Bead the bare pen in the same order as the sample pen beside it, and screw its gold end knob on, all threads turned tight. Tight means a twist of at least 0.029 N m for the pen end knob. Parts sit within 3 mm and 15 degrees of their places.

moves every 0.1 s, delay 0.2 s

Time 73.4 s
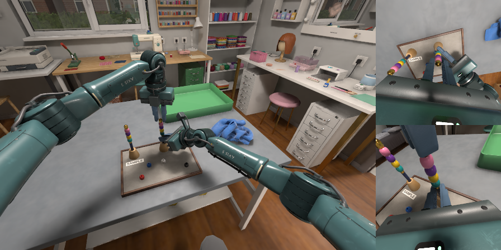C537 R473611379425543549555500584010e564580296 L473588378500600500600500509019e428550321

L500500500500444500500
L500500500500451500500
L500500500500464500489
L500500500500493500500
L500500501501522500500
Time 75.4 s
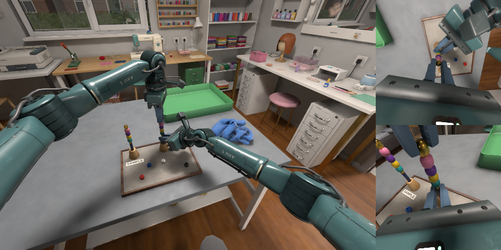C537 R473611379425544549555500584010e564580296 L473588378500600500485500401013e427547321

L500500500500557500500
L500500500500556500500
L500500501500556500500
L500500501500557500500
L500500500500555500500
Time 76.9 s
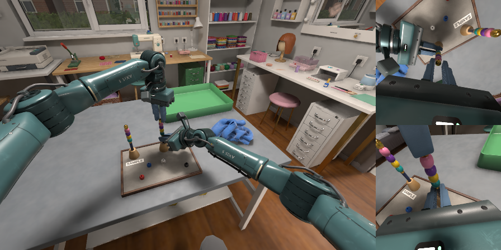C537 R473611379425543549555500584010e564580296 L473588378500600500406500535022e426544321

L500501500500444500500
L500501500500443500500
L500500500500444500500e500506499
L500499500500444500500
L500500500500443500500
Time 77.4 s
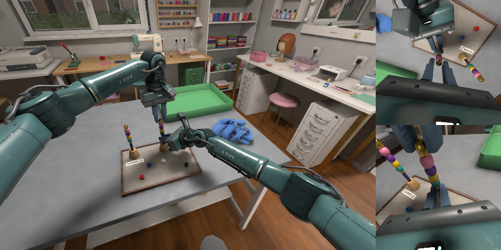C537 R473611379425543549555500584010e564580296 L473588378500600500418500442020e427545321

L500500500500443500500
L500500500500444500500
L500500500500444500500
L500500500500443500500
L500500500500443500500
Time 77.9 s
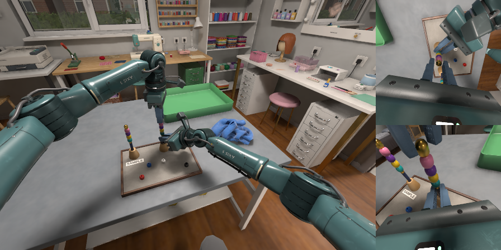C537 R473611379425543549555500584010e564580296 L473588378500600500519500402020e427547321

L500500500500444500500
L500500500500444500500
L500500500500443500500
L500500500500443501500
L500500500500444500500
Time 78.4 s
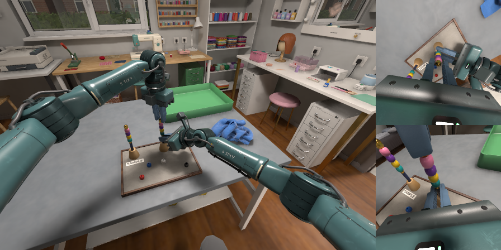C537 R473611379425543549555500584010e564580296 L473588378500600500590500457020e427548321

L500500500500444500500e502508499
L500501500500443500500
L501500500500445500500
L500500500500452500500
L500500500500464500488
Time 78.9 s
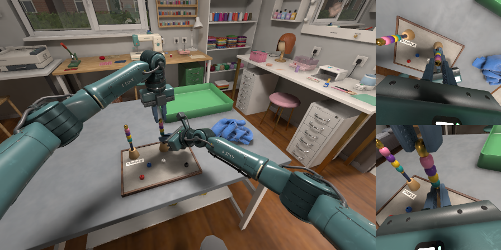C537 R473611379425543549555500584010e564580296 L473588378500600500576500564020e429551320

L500500500500493500500
L500500500500522500500
L500500500500542500500
L500500501500552500500
L500500500500556500500
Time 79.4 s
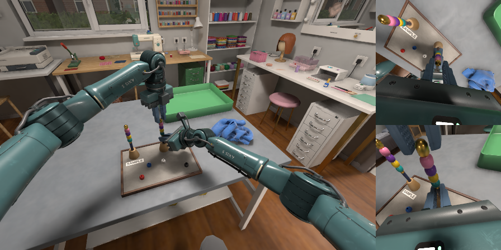C537 R473611379425543549555500584010e564580296 L473588378500600500572500569020e429551320

L500500500500557500500
L500500500500557500500
L500500500500556500495
L500500500500556500500
L500500500500556500500
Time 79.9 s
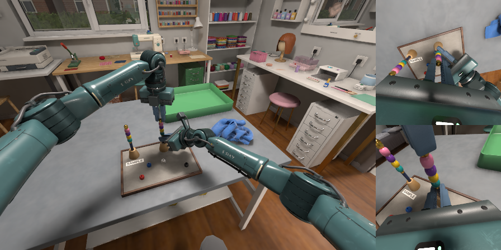C537 R473611379425543549555500584010e564580296 L473588378500600500596500473014e428549321

L500500500500557500500
L500500500500556500500
L500500501500556500500
L500500501500557500500
L500500501500557500500
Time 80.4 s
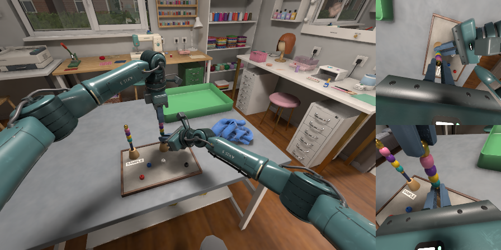C537 R473611379425543549555500584010e564580296 L473588378500600500526500404014e427547321

L500500500500556500500
L500500500500556500500
L500500500500556500500
L500500501500557500500
L500500501500557500500
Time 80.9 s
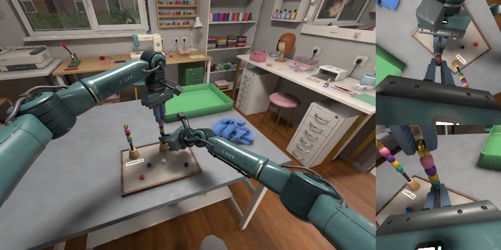C537 R473611379425544549555500584010e564580296 L473588378500600500423500436014e427545321

R500500500 L500500500500557500500
L500500500500555500500
L500500500500549500500
L500500500500539500500
L500500500500523500500
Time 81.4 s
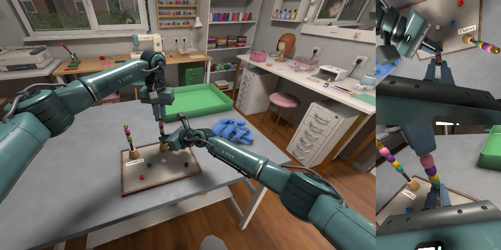C537 R473611379425543550555500583010e564580296 L473588378500600500405500531014e426544320

hold
hold
hold
L501500500500485500510
L501500500500469500507
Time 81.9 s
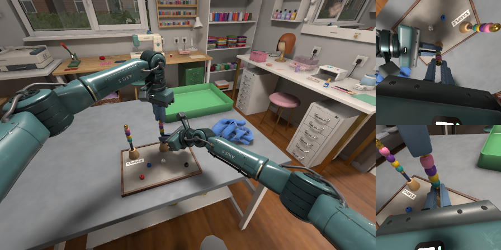C537 R473611379425544549555500584010e564580296 L473588378500600500413500549013e426544320

L500500500500456500500
L500500500500448500500e501505500
L500500500500445500500
L500501500500444500500
L500500500500443500500
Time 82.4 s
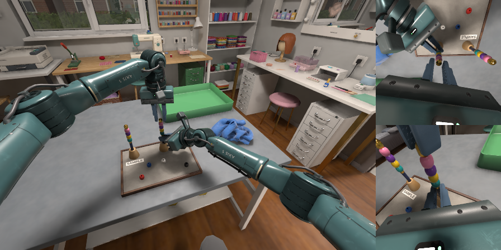C537 R473611379425544549555500584010e564580296 L473588378500600500402500481020e427544321

L500500500500443500500
L500500500501444500500
L500500500501445500500
L499500500500452500500
L500500500500464500488
